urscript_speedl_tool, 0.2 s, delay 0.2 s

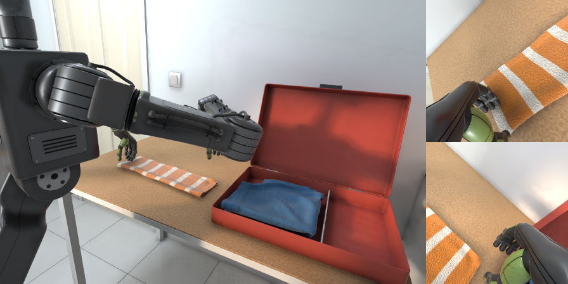R 13 358 901, -5 100 -7, 39 9 92, 48, tips 15 16 124, 21 78 125, 4 79 125, -13 79 122, -27 81 110. L -389 462 1067, -16 94 -30, -51 -33 -79, 47, tips 15 -15 124, 20 -78 125, 4 -78 125, -13 -79 122, -28 -81 110. Base. Camera 501, 1 33 95, 100 -4 0

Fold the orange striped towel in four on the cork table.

speedl(in_tool([0.000, 0.000, 0.000, 0.00, 0.00, 0.00]), a=5) # right
rq_move(127) # right
set_thumb([0.000, 0.000, 0.000]) # right
set_index([0.000, 0.000, 0.000]) # right
set_middle([0.000, 0.000, 0.000]) # right
set_ring([0.000, 0.000, 0.000]) # right
set_little([0.000, 0.000, 0.000]) # right
speedl(in_tool([0.012, -0.006, -0.146, 0.26, -0.03, 0.24]), a=5) # left
rq_move(127) # left
set_thumb([0.000, 0.000, 0.000]) # left
set_index([0.005, -0.003, 0.000]) # left
set_middle([0.000, 0.000, 0.000]) # left
set_ring([0.000, 0.000, 0.000]) # left
set_little([0.000, 0.000, 0.000]) # left
set_base([0.000, 0.000, 0.00])
